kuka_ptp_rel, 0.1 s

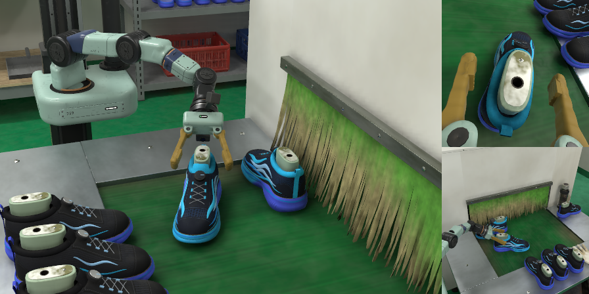R joints -40 71 42 -71 55 -81, 562 197 85, 83 -31 -47, -35 -94 1, 100. Torso joints 539. Camera 1631 -173 710, -83 32 -46, 35 94 2

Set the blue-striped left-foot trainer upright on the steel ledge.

PTP_REL {A1 0.37, A2 2.10, A3 -2.84, A4 0.45, A5 -0.08, A6 -1.00}
